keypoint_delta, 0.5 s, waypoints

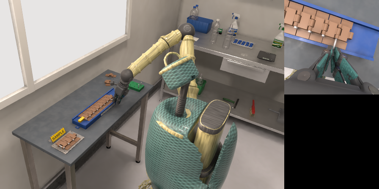R -85 1050 1494, -26 95 14, 48 1 87, 8. Base. Camera 1100, 5 55 83, 100 -9 0

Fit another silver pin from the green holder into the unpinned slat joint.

R493500504490499488505499514 B500500500
